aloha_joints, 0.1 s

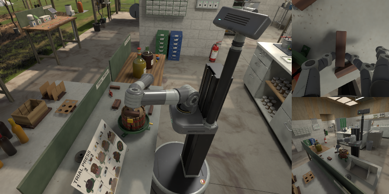R joints -26 77 -82 137 74 84 -3, 368 -280 842, 15 -14 -98, -69 -72 0, 24, tips 0 -25 175, 30 110 168, 0 22 177, -30 110 168. Torso joints 743. Base. Camera 370 878 1790, -2 -79 -61, -100 2 1
[-0.457, 1.343, -1.435, 2.393, 1.294, 1.462, -0.059, 0.15, 0.000, -0.025, 0.175, 0.030, 0.110, 0.168, 0.000, 0.022, 0.177, -0.030, 0.110, 0.168, 0.743, 0.000, 0.000, 0.000]

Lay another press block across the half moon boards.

[-0.507, 1.240, -1.553, 2.398, 1.124, 1.486, -0.108, 0.06, 0.000, -0.007, 0.168, 0.030, 0.102, 0.173, 0.000, -0.006, 0.165, -0.030, 0.102, 0.173, 0.743, 0.000, 0.000, 0.000]
